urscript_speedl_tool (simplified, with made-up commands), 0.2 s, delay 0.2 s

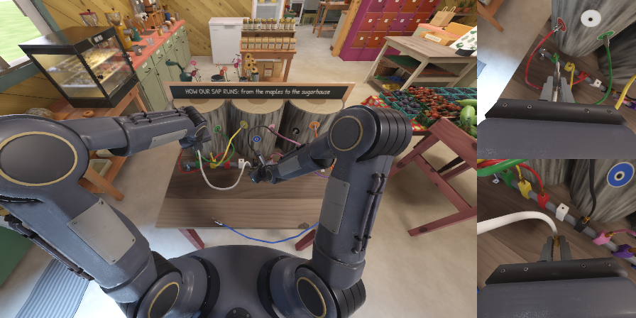R 69 633 457, -32 74 59, 78 -14 61, 12. L -179 478 475, -20 87 44, 90 -2 44, 14. Base. Head 0 50. Camera 772, 0 77 64, 100 0 0

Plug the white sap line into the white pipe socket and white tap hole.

right: speedl(in_tool([0.108, 0.041, 0.183, -0.14, 0.48, 0.43]), a=5)
right: rq_move(254)
left: speedl(in_tool([0.124, 0.066, 0.115, -0.23, 0.02, 0.47]), a=5)
left: rq_move(255)
set_base([0.000, 0.000, 0.00])
set_head([0.00, 0.00])
